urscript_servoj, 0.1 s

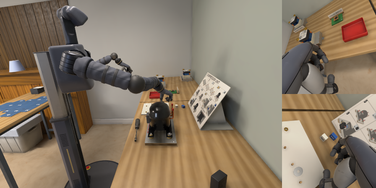R joints 66 19 -88 76 38 -55 57, 635 -30 75, 0 0 -100, 97 23 0, 21, tips 17 22 106, 17 72 108, 6 43 74, -10 40 66, -21 39 60. L joints -22 62 35 116 65 -73 9, 430 480 232, 0 0 -100, -100 0 0, 17, tips 17 -24 107, 17 -70 108, 6 -43 74, -10 -40 66, -21 -39 59. Torso joints 767. Base. Camera 219 -1053 538, 20 92 -32, 97 -24 -8
servoj([1.1477, 0.3400, -1.5333, 1.3208, 0.6654, -0.9528, 0.9992]) # right
rq_move(200) # right
set_thumb([0.017, 0.022, 0.106]) # right
set_index([0.017, 0.072, 0.108]) # right
set_middle([0.006, 0.043, 0.074]) # right
set_ring([-0.010, 0.040, 0.066]) # right
set_little([-0.021, 0.039, 0.060]) # right
servoj([-0.3841, 1.0859, 0.6134, 2.0246, 1.1317, -1.2753, 0.1541]) # left
rq_move(209) # left
set_thumb([0.017, -0.024, 0.107]) # left
set_index([0.017, -0.070, 0.108]) # left
set_middle([0.006, -0.043, 0.074]) # left
set_ring([-0.010, -0.040, 0.066]) # left
set_little([-0.021, -0.039, 0.059]) # left
set_torso([0.767])
set_base([0.000, 0.000, 0.0000])

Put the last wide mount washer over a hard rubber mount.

servoj([1.0869, 0.2985, -1.5470, 1.3376, 0.5654, -0.9759, 1.0915]) # right
rq_move(201) # right
set_ring([-0.010, -0.041, 0.066]) # left
